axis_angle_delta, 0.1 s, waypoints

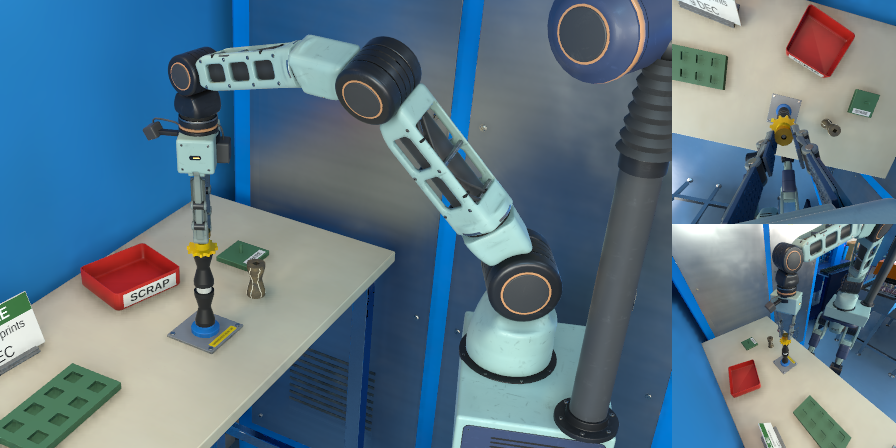R 561 -148 1073, 0 0 -100, 16 -99 0, 27. Base. Camera 132 1187 1865, 13 -86 -49, -99 -17 4

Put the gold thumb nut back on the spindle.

position: 0.1 0.0 -0.1; rotation: 0.00 0.00 1.00 19.5; gripper: 3.7
base: 0.0 0.0 0.0
